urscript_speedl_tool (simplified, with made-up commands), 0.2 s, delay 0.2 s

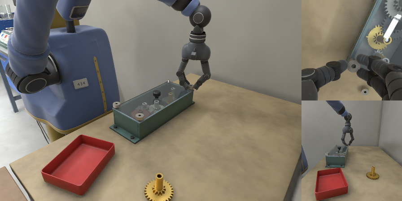R 174 358 796, -1 100 0, -93 -1 36, 17, tips 0 -19 176, 15 19 178, -15 21 178. Base. Camera 1283, 0 48 88, 100 0 0

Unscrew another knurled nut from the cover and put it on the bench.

speedl(in_tool([-0.003, 0.001, 0.000, 0.02, 0.00, -2.08]), a=5)
rq_move(253)
set_thumb([0.000, 0.000, 0.000])
set_index([0.000, 0.000, 0.000])
set_middle([0.000, 0.000, 0.000])
set_base([0.000, 0.000, 0.00])
